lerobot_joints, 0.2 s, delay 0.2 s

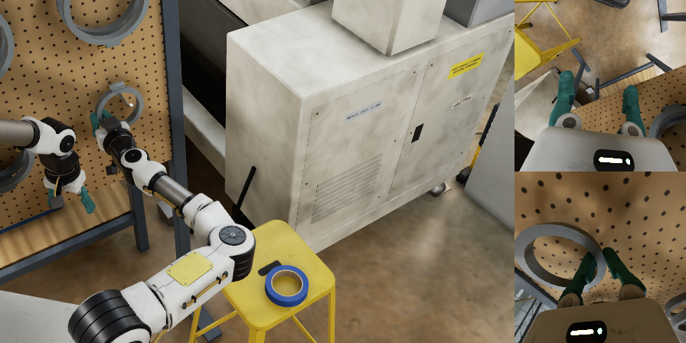R joints 41 98 87 99 -15 -14 -83, 616 58 1034, 71 70 0, -70 71 0, 8. L joints -21 15 0 116 0 49 21, 399 49 968, 0 0 -100, 0 100 0, 72. Torso joints 639. Camera -383 -458 1945, 70 9 -71, 18 -98 5
{"right_j1.pos": 40.8, "right_j2.pos": 98.4, "right_j3.pos": 87.2, "right_j4.pos": 99.1, "right_j5.pos": -15.5, "right_j6.pos": -14.0, "right_j7.pos": -83.2, "right_grip.pos": 11, "left_j1.pos": -20.6, "left_j2.pos": 14.7, "left_j3.pos": 0.3, "left_j4.pos": 116.2, "left_j5.pos": -0.2, "left_j6.pos": 49.2, "left_j7.pos": 21.0, "left_grip.pos": 100, "t1.pos": 638.7}

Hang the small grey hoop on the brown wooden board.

{"right_j1.pos": 40.7, "right_j2.pos": 98.4, "right_j3.pos": 87.2, "right_j4.pos": 99.0, "right_j5.pos": -15.5, "right_j6.pos": -14.0, "right_j7.pos": -83.2, "right_grip.pos": 47, "left_j1.pos": -20.6, "left_j2.pos": 14.7, "left_j3.pos": 0.3, "left_j4.pos": 116.1, "left_j5.pos": -0.2, "left_j6.pos": 49.2, "left_j7.pos": 21.0, "left_grip.pos": 100, "t1.pos": 638.6}
